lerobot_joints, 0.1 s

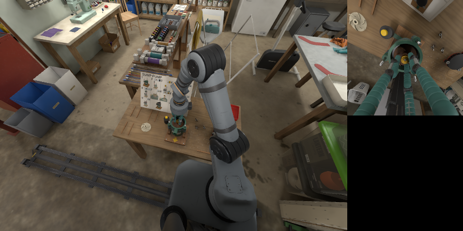R joints -13 -33 36 122 -6 26 146, 429 265 185, -1 0 -100, 96 -28 0, 28. Torso joints 915. Base. Head 15 57. Camera 7 187 915, 52 14 -84, 25 -97 0
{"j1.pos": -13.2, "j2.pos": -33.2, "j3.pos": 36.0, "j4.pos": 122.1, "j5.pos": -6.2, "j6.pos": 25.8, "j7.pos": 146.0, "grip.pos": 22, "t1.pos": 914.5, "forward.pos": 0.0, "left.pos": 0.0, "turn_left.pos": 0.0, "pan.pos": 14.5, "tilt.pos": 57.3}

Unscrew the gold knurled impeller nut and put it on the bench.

{"j1.pos": -13.4, "j2.pos": -33.1, "j3.pos": 36.0, "j4.pos": 122.1, "j5.pos": -6.9, "j6.pos": 25.8, "j7.pos": 146.7, "grip.pos": 0, "t1.pos": 914.5, "forward.pos": 0.0, "left.pos": 0.1, "turn_left.pos": 0.0, "pan.pos": 14.5, "tilt.pos": 57.3}
